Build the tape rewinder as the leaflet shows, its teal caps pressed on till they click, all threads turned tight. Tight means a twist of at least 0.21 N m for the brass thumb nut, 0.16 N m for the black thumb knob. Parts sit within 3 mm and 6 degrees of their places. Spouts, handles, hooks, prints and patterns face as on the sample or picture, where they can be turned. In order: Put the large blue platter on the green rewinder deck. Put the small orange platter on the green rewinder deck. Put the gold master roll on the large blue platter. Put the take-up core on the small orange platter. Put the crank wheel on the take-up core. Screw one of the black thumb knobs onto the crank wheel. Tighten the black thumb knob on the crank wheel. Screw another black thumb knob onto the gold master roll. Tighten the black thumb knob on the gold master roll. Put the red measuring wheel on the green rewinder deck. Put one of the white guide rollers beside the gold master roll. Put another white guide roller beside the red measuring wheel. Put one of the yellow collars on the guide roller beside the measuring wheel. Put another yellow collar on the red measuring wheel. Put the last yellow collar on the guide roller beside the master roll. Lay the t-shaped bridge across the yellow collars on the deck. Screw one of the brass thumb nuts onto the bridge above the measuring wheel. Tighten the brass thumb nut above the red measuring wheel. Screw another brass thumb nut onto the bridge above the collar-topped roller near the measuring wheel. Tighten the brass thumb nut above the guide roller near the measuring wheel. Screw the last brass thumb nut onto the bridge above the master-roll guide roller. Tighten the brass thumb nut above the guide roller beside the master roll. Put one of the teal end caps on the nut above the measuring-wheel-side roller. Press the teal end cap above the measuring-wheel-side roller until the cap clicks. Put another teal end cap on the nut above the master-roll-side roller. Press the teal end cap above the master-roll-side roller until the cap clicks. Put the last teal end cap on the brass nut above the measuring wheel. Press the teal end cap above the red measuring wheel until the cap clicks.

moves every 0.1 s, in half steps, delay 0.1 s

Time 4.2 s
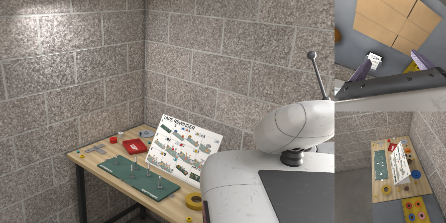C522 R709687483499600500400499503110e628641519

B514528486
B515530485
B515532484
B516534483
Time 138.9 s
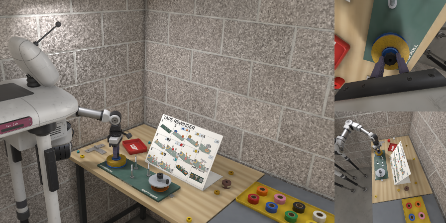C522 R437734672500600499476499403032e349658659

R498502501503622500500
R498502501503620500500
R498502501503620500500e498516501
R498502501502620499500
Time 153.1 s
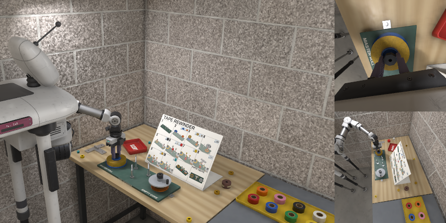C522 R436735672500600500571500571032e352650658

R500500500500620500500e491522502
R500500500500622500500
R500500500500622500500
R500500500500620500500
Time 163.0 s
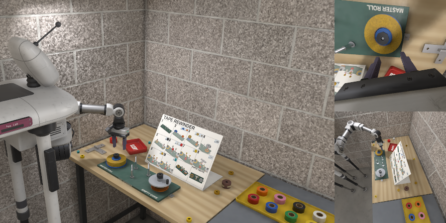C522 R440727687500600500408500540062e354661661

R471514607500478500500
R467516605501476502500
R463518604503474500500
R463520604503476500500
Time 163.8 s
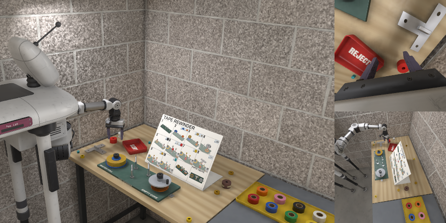C522 R427734728500600499400500508070e364668665

R475524578503486500500
R483518554503490500500
R491512532
R497506515
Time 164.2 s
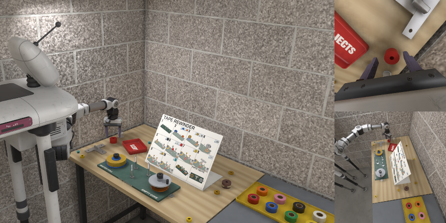C522 R422739744500600500400500497070e375672668

R499502508500500500500
hold
hold
hold
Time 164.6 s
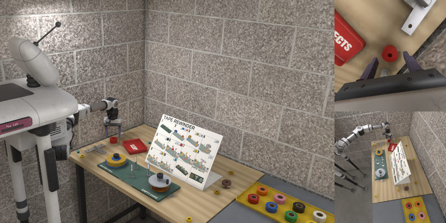C522 R421739746500600500400500497070e377673668

R500500500
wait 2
R500510500
R500520500
R500532500
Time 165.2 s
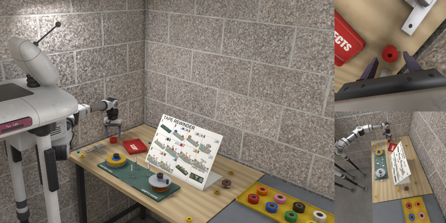C522 R421741746500600500400500497070e377674668

R500534500
R500528500
R500518500500500500460
R500510500500500500460
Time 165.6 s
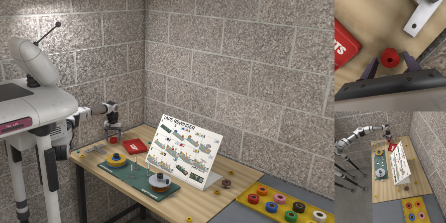C522 R421746746500600500400500497070e378677668

R500506500500500500460
hold
R500500500500500500460
R500500500500500500460
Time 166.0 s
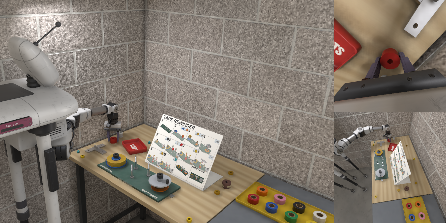C522 R421747746500600500400500497046e378677668

R500500500500500500490
R500500500500500500490
R500500500500500500490
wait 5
R499484498500498500500
R502466493500494500500
R509440477500484500500
R519424455500474500500
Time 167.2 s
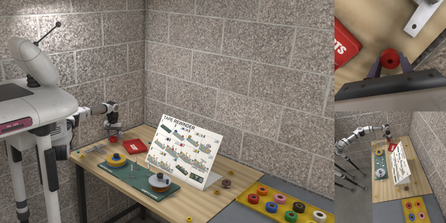C522 R421743745500600500400500494046e375674668

R526422432500466500500
R531430417499462498500
R535444406499460498500
R537452402499458498500
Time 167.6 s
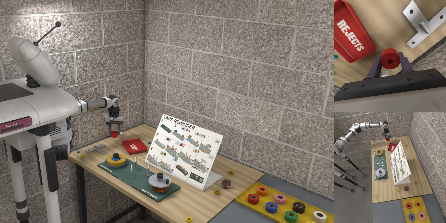C522 R427729732500600501404500471046e364664665

R538462398497454500500
R540468397497452500500
R541474395497452500500
R540478397499452498500
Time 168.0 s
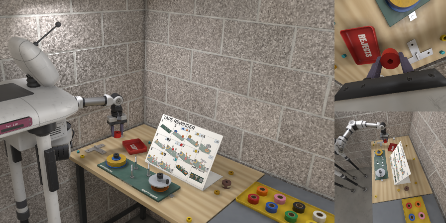C522 R434721711499600501418500443046e358656662

R540482397499452498500
R540486397499452498500
R540488397499452498500e505478496
R541490395499452498500e509480498
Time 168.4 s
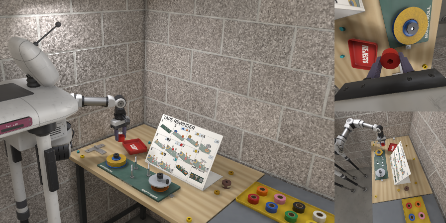C522 R442718691500600501441500419046e357651660

R543492394499452498500
R542496392497452500500
R542498392498454501500
R542498392500456500500
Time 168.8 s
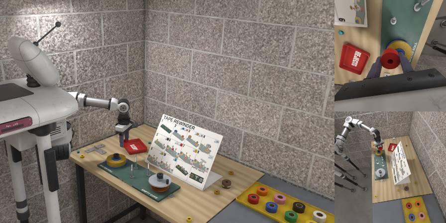C522 R450717670500600500471500404046e362646660

R542500392499458498500e540506513
R539502395499460498500e546516516
R537506405497464500500
R531506417500470500500
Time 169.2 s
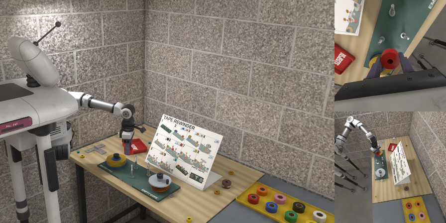C522 R457717651500600500495500400046e368646662

R523504441500480500500
R513504463500490500500
R507502483497496500500
R503500492499498498500
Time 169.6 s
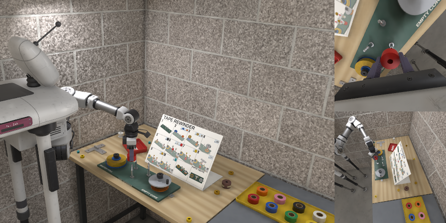C522 R462718638500600501510501401046e377644663

hold
R500500500
hold
hold
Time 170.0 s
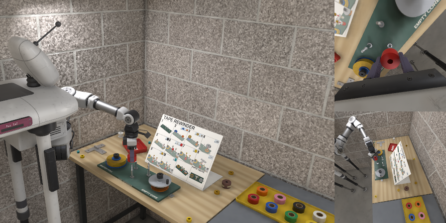C522 R462718637500600500511500401046e377644663

hold
R500512503
R500528503
R500550503
R500562500
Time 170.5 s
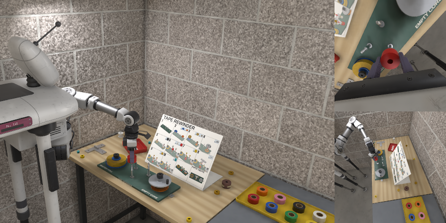C522 R462720637500600500511500401046e377645663

R500560500
R500548500
R500538500
R500534500
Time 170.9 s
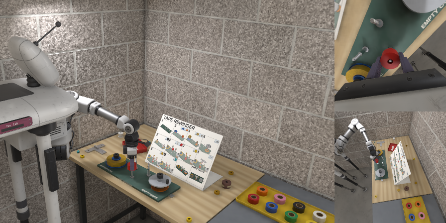C522 R462733638500600500511500401046e380651665

R500538500
R500544500
R500540500
R500528500
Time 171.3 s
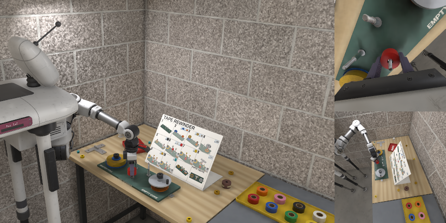C522 R462740637500600500511500401046e381654666

hold
R500504500
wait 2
R500504500500500500515
hold
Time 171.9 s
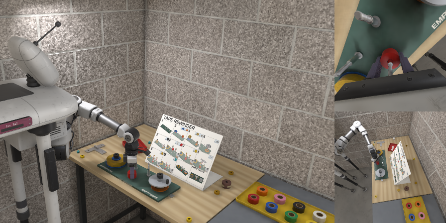C522 R462743637500600500511500401046e382656667

hold
hold
hold
hold
hold
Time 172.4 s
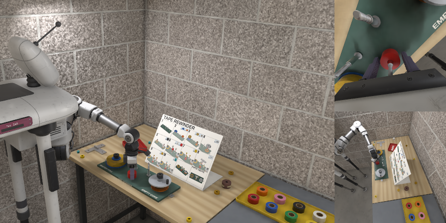C522 R462743637500600500511500401061e382656667

hold
R500482500
R500460500500496500500
R500428503500482500500
R501404507498464501497
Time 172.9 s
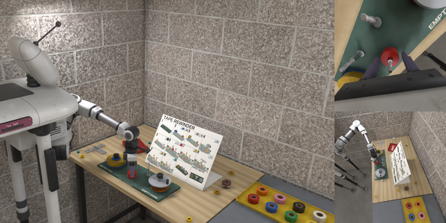C522 R462736638500600500516500401061e380652666

R501388513500448503500e483446483
R502384517497436505500e485470489
R501386523495426507500e489486494
R501388531492420509500e495494497
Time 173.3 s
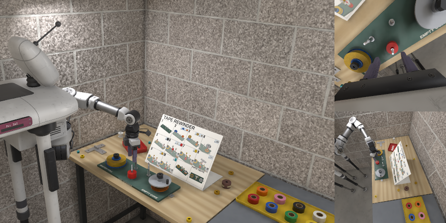C522 R462713641498600498555500416058e377645663

R501392541492418509500e495476491
R505396551491416508500e496480493
R507404566491416505500e499482493
R509418577493416504500e499482493
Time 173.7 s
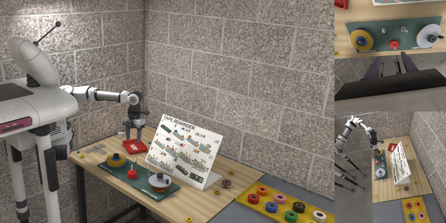C522 R463695649496600492588500453058e376642662

R510436594496420501500e502474490
R513452603498426501500e508476491
R511474601500436500500
R509492593501446502500
